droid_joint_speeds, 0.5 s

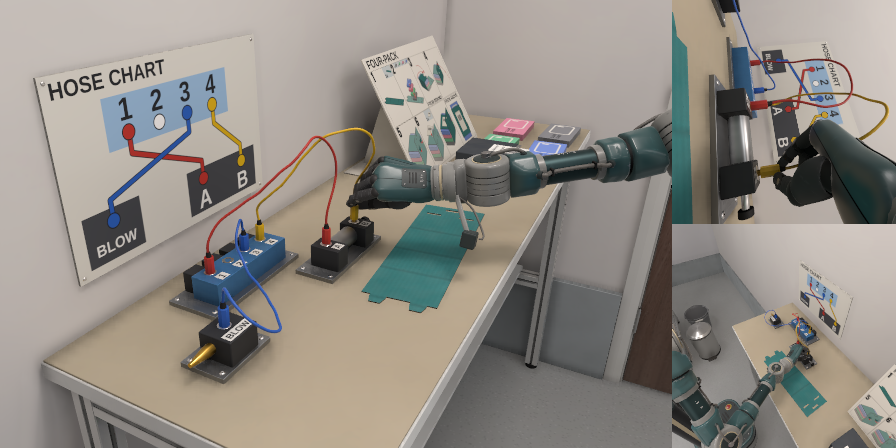R joints -7 41 -16 101 -51 -15 45, 559 -287 79, 76 -37 -54, 63 61 47, 0, tips 14 39 123, 15 60 126, 6 44 64, -10 41 57, -21 41 52. Torso joints 818. Base. Camera 329 630 488, 26 -87 -43, -96 -28 0

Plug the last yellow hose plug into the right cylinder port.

[-0.02, -0.08, 0.06, -0.06, -0.08, 0.07, 0.01, 1.00, 0.000, 0.002, 0.000, 0.002, -0.002, -0.001, 0.000, 0.002, -0.001, -0.002, 0.005, -0.002, -0.001, 0.002, -0.002, 0.000, 0.000, 0.000, 0.000]
